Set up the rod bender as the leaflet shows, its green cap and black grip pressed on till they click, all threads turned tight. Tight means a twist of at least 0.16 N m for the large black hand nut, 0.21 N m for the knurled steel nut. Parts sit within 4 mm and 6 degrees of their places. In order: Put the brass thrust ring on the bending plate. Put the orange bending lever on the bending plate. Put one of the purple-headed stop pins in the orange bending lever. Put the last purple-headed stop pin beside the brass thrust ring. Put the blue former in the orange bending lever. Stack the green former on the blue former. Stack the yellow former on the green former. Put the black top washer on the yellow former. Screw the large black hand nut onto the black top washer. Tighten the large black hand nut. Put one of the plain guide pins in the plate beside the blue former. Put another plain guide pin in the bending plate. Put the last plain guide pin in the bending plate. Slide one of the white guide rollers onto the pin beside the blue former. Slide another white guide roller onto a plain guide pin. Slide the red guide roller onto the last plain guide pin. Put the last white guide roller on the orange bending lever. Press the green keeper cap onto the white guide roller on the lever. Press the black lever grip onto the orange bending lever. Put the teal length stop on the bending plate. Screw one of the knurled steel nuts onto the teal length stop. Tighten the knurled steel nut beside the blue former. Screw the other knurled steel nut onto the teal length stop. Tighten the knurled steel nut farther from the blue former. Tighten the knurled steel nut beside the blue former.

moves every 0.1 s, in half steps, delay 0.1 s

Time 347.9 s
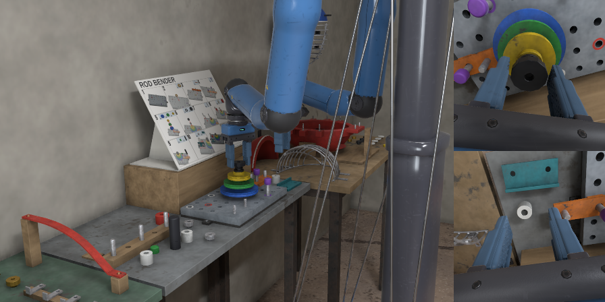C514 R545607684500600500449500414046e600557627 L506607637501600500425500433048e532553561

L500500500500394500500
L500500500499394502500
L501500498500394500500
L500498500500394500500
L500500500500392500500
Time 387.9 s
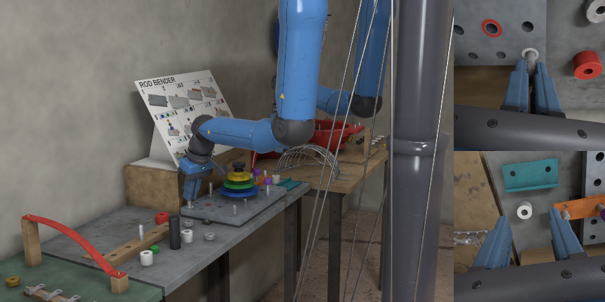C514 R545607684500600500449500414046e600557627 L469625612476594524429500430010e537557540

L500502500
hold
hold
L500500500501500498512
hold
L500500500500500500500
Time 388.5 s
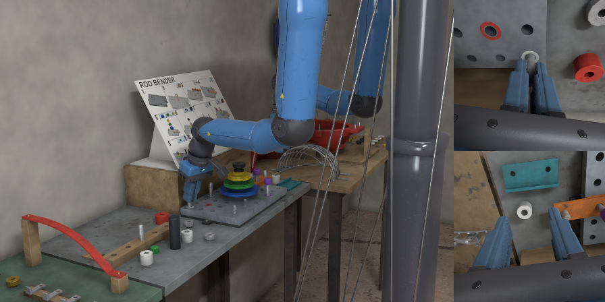C514 R545607684500600500449500414046e600557627 L469625612476594525429501430010e536557540

hold
hold
hold
L500492500
L500478500
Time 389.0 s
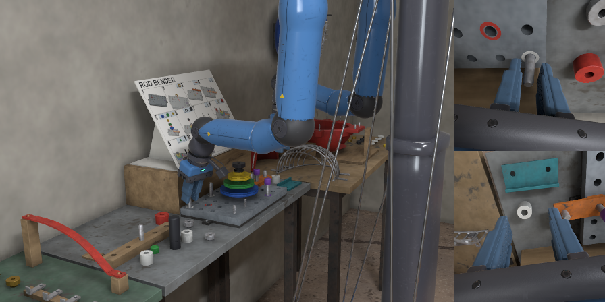C514 R545607684500600500449500414046e600557627 L469625613476594525429500430022e537557540

L499466494497498498500
L496456488493494493500
L485456468491490489506
L470468437489486488500
L458480415489488488500
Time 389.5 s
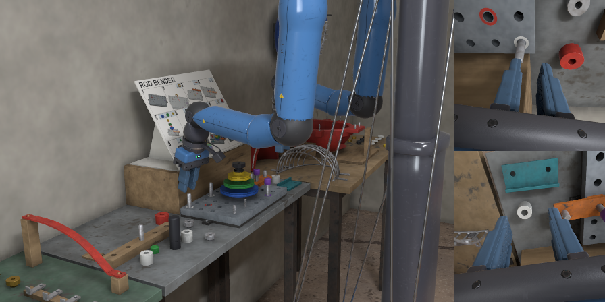C514 R545607684500600500449500414046e600557627 L465614605481597517434500425022e535557540

L454490407491490489500
L452496406491492492500
L451498405493492493500
L451500405493492493500
L452502406493494493500
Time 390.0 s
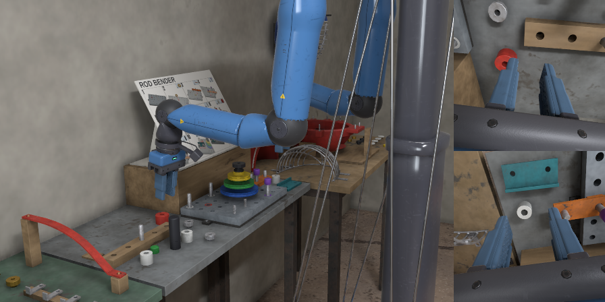C514 R545607684500600500449500414046e600557627 L452613578489599509441501419028e531557540

L453506409493492493500
L455508412492490490500
L466510429491490489500
L480510458492490490500
L492506480493492493500
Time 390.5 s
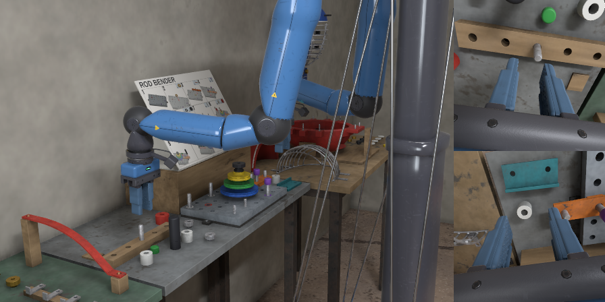C514 R545607684500600500449500414046e600557627 L442615558499600502448501415028e521555540

hold
L500500500
hold
hold
hold
hold
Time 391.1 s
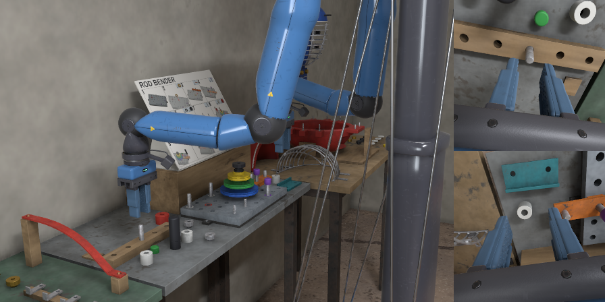C514 R545607684500600500449500414046e600557627 L442615557500600500449500414028e520555540

L498502499
hold
hold
hold
L500510500
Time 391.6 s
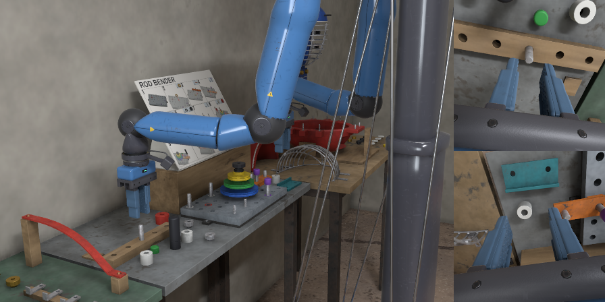C514 R545607684500600500449500414046e600557627 L442616557500600500449500414028e520555540

L502524501501500498500
L502536501
L500544500
L503538499
L503526499
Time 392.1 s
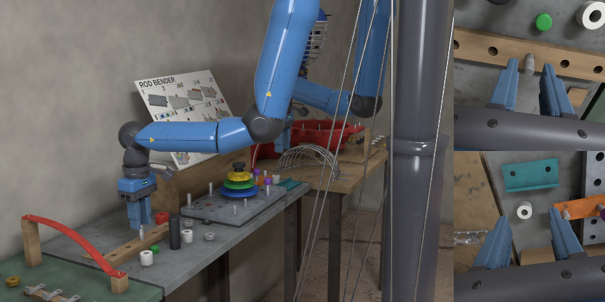C514 R545607684500600500449500414046e600557627 L442625557501600501449501414028e519555540

L500514500
hold
hold
L500500500500500500472
hold
hold
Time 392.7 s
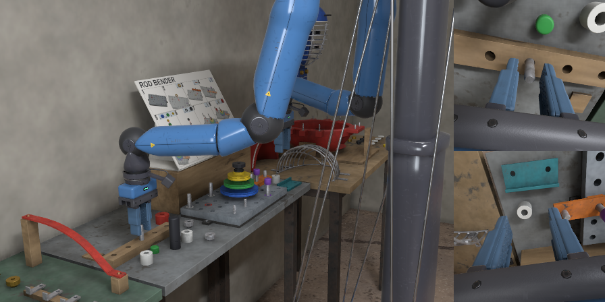C514 R545607684500600500449500414046e600557627 L442627557500600501449501414027e519555541

hold
hold
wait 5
L503498499
hold
L500498500
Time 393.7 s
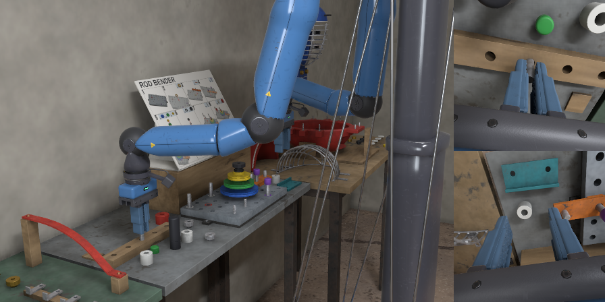C514 R545607684500600500449500414046e600557627 L442627557500600501449501414010e519555540

L500498500
hold
L500496500
L500484500
L500470500
L502454501500498500500
L505446503500496500500
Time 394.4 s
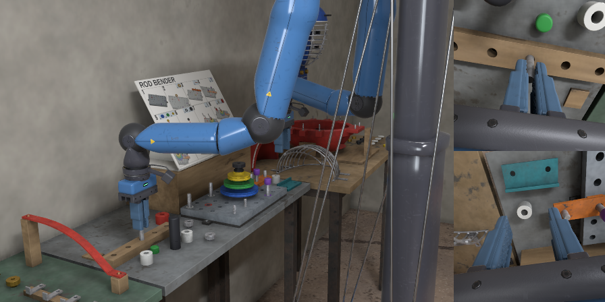C514 R545607684500600500449500414046e600557627 L442622557500600501450501414010e520555540

L517454521500492500500
L531468544500490500500
L546482569500490500500
L557490584500490500500
L563494590500490500500
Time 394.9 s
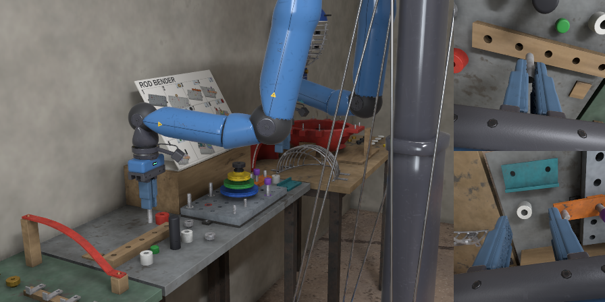C514 R545607684500600500449500414046e600557627 L450613569500600500457500410010e526556542

L566498589501492498500
L563502590501494498500
L563504590501494498500
L563504590503494499500
L563504590503494499500
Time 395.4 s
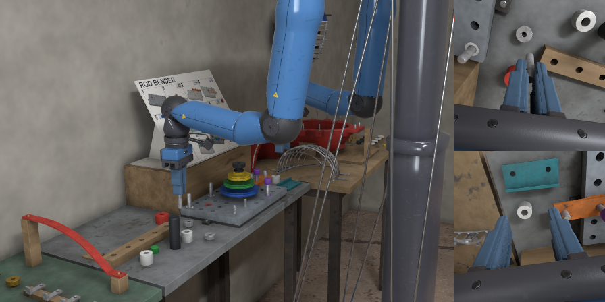C514 R545607684500600500449500414046e600557627 L468613594500600500464500407010e530557544

L561506589501492498500
L556508583501490498500
L541510561501490498500
L527510539500490500500
L513506521
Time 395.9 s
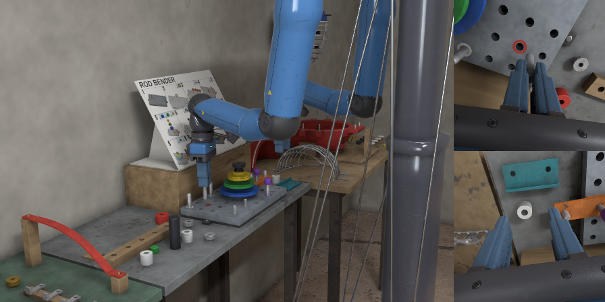C514 R545607684500600500449500414046e600557627 L482615615500600500472500404010e529556551

hold
L500500500503500499500
hold
hold
L498510499
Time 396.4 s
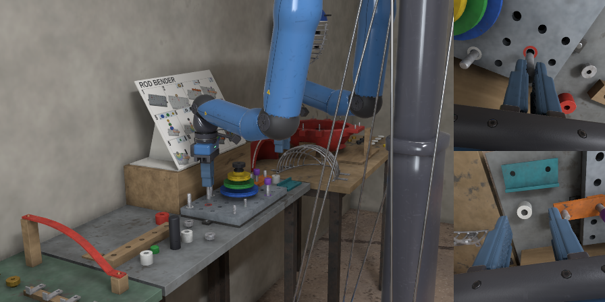C514 R545607684500600500449500414046e600557627 L483616616500600501473501404010e529556551

L497524498497500501500
L498530499
L500528500
L500526500
L500522500
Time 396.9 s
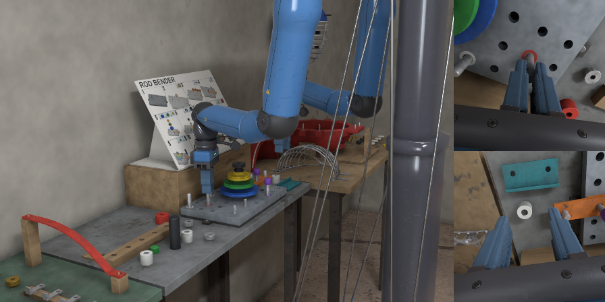C514 R545607684500600500449500414046e600557627 L483623616500600500473500404010e529555552

L500512500
hold
hold
L501500498500500500512
L501500498
hold
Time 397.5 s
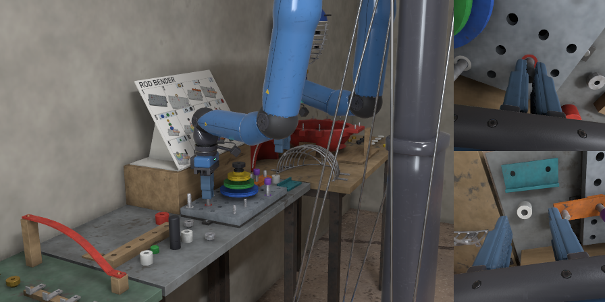C514 R545607684500600500449500414046e600557627 L483625616500600500473500404013e529555552

hold
L500498500
L500486500
L500474500500498500500
L499462497501492503500
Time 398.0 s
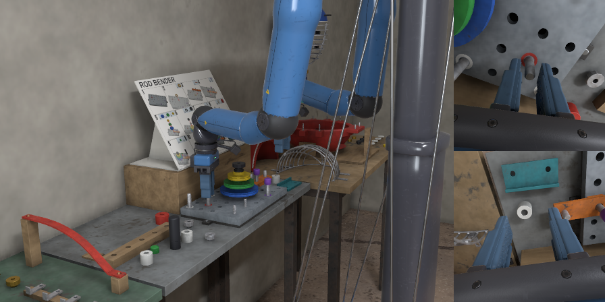C514 R545607684500600500449500414046e600557627 L482622616500600500474500404022e529555551

L496456488501484506524
L489468462502478508500
L482484433502474511500
L480498415501476510500
L477508408500478507500
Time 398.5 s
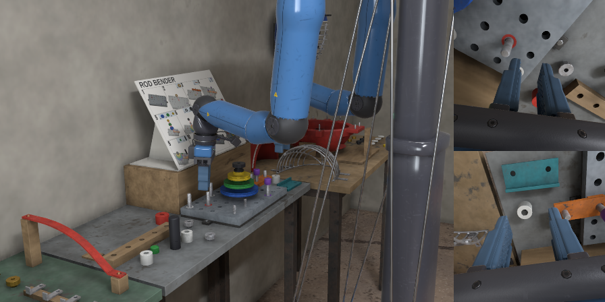C514 R545607684500600500449500414046e600557627 L479615603492600500494500400038e535557541

L477514405500482507500
L477518405500484507500
L477520408498484506500
L479522409497484508500
L481522417499480509500
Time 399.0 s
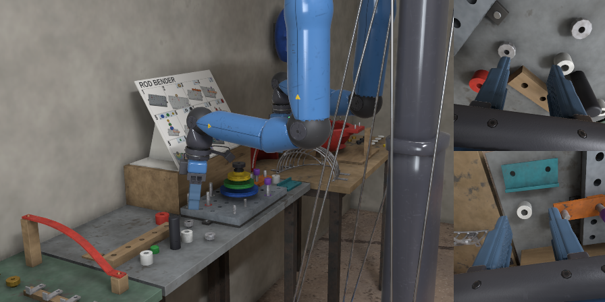C514 R545607684500600500449500414046e600557627 L473620576486599499511500401046e546557532

L483522431499478509500
L488518456497482508500
L494512479497488505500
L498504496498494503500
hold
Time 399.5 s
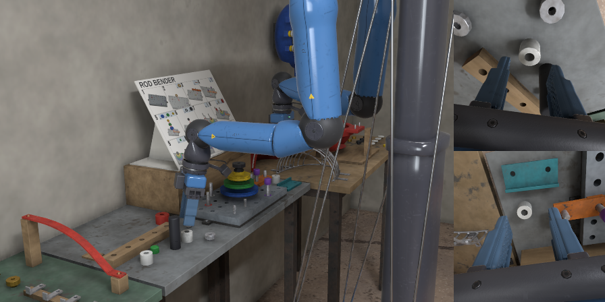C514 R545607684500600500449500414046e600557627 L470624566481598495525500403046e551557530

hold
hold
L498510499
L498522499500498500500
L500534500
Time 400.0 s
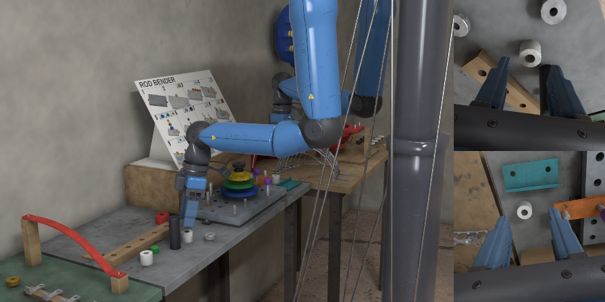C514 R545607684500600500449500414046e600557627 L470627566481598495525500403046e550557530

L500540500
L500536500
L500524500
L502512501
hold
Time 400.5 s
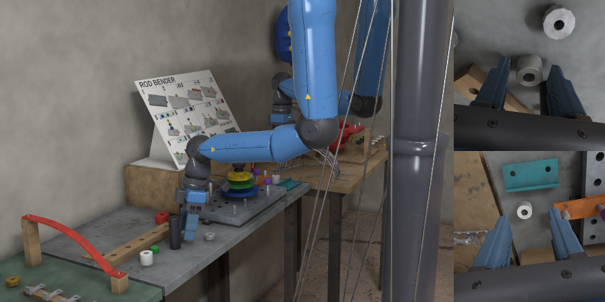C514 R545607684500600500449500414046e600557627 L470635566481598494526500403046e549557531

hold
L501498498502500501460
L501500498502500501460
L500500500500500500460
L500500500498500499460
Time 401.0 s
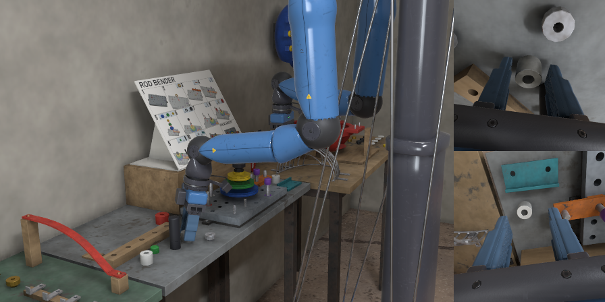C514 R545607684500600500449500414046e600557627 L470635566480598495526500403029e549557531

L500500500500500500471
hold
hold
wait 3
L500486500500504500500
L501470506500510500500
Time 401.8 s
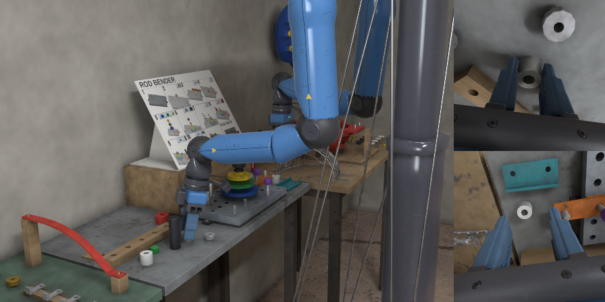C514 R545607684500600500449500414046e600557627 L470635566480598495525500403028e550557531

L503454521500520500500
L507442540498528499500
L512442565498532499500
L516448588501532498500
L520458597501528498500
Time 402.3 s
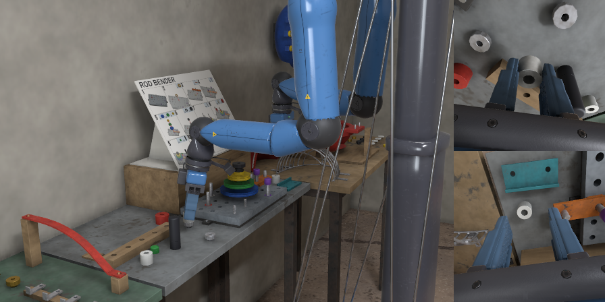C514 R545607684500600500449500414046e600557627 L472621578480598499502500400028e547557531

L521470603501524498500
L521478605501522498500
L521482605500520500500
L521484605502518501500
L521486605503518499500
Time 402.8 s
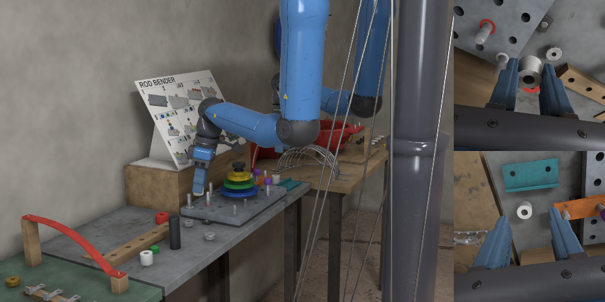C514 R545607684500600500449500414046e600557627 L478613607480598503480499402028e536557542

L521488605501520498500
L521492605501522498500
L518500592500526500500
L516506573500528500500
L509510544503524499500
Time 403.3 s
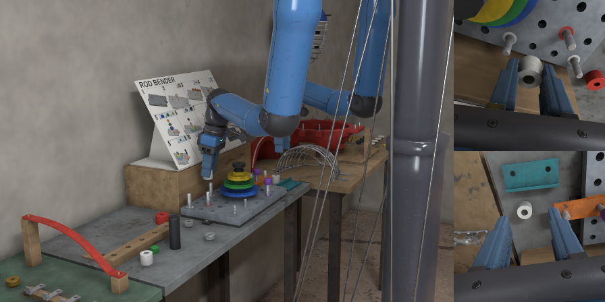C514 R545607684500600500449500414046e600557627 L483612634482598507459499409028e529554559

L503510517503516499500
L501506503500508500500
hold
hold
hold
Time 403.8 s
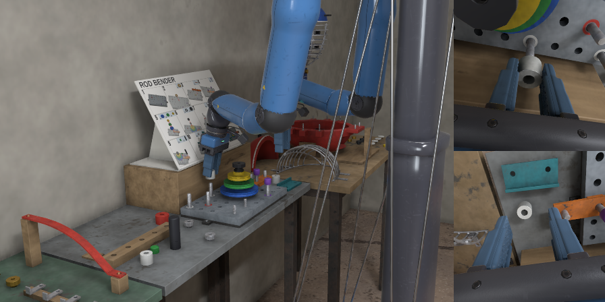C514 R545607684500600500449500414046e600557627 L484614638483598510450500414028e528553560

L502510501
L502520501
L502524501
L502528501
L500538500
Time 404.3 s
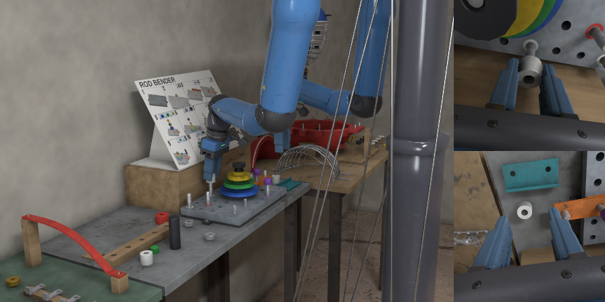C514 R545607684500600500449500414046e600557627 L484618639483598510450500413028e528553561

L500546500
L500538500
L500524500
L501512498
L501502498
